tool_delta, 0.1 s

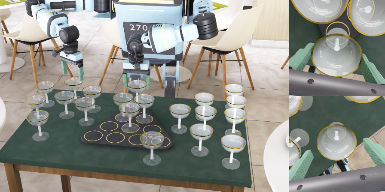R -352 821 1739, -1 100 0, -77 0 64, 106. L -40 828 1633, 1 100 -1, -99 1 16, 91. Base. Camera 960, 0 48 88, 100 1 0

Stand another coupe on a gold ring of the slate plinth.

R500500509 L503500504500500500494 B500500500
